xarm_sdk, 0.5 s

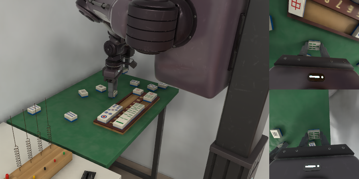R 561 -286 60, 0 0 -100, 6 -100 0, 39. L 478 -117 19, 0 0 -100, -39 92 0, 39. Base. Camera -237 686 568, 53 -72 -44, -78 -62 6
right.set_servo_cartesian([561.0, -285.7, 59.6, -179.8, 0.0, 3.3])
right.set_gripper_position(300)
left.set_servo_cartesian([478.5, -116.9, 19.4, -179.9, -0.2, -157.0])
left.set_gripper_position(302)
base.move(0.0, 0.0, 0.0)

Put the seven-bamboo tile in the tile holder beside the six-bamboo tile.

right.set_servo_cartesian([560.9, -285.8, 59.8, -179.9, -0.1, 3.3])
right.set_gripper_position(231)
left.set_servo_cartesian([474.0, -116.9, 49.7, -180.1, -0.1, -159.5])
left.set_gripper_position(231)
base.move(-0.2, 0.0, 0.0)
